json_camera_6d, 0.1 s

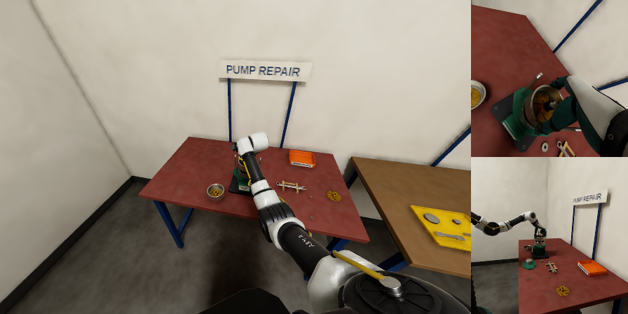R 62 29 845, 0 78 62, -18 -61 77, 88, tips 15 -4 125, 25 98 125, 6 99 125, -10 42 56, -22 42 51. Base. Camera 733, 0 -78 -62
{"arm": {"position": [0.062, 0.029, 0.845], "rotation": [-0.983, 0.115, -0.140, -0.181, -0.610, 0.772], "gripper": 0.088, "thumb": [0.015, -0.004, 0.125], "index": [0.025, 0.098, 0.125], "middle": [0.006, 0.099, 0.125], "ring": [-0.010, 0.042, 0.056], "little": [-0.022, 0.042, 0.051]}, "base": [0.000, 0.000, 0.000]}

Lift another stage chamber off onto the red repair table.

{"arm": {"position": [0.062, 0.002, 0.824], "rotation": [-0.983, 0.115, -0.140, -0.181, -0.611, 0.771], "gripper": 0.074, "thumb": [0.017, 0.047, 0.120], "index": [0.022, 0.070, 0.125], "middle": [0.006, 0.072, 0.122], "ring": [-0.011, 0.042, 0.056], "little": [-0.021, 0.041, 0.052]}, "base": [0.000, 0.000, 0.000]}
